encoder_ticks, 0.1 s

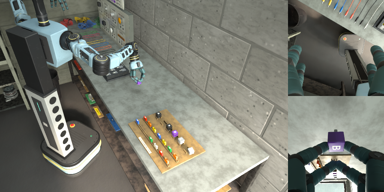R joints 101 113 -107 120 60 -102 34, 248 -580 976, -22 -42 -88, 88 -47 1, 19, tips 18 -17 129, 19 18 130, -19 4 126, -19 -5 126. L joints 153 53 -121 98 -52 107 -49, 401 269 1261, 0 0 -100, 0 -100 0, 112, tips 19 66 131, 19 -66 131, -19 -66 131, -19 66 131. Torso joints 732. Base. Camera -778 -1250 1828, 66 41 -63, 53 -85 1
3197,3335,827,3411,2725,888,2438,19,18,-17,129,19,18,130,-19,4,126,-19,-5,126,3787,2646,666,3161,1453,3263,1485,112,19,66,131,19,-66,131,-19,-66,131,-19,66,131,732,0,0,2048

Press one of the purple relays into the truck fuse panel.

3227,3219,781,3451,2780,847,2594,4,19,12,113,19,-27,98,-19,-26,102,-19,25,102,3787,2647,666,3163,1452,3262,1485,112,19,66,131,19,-66,131,-19,-66,131,-19,66,131,732,0,0,2048
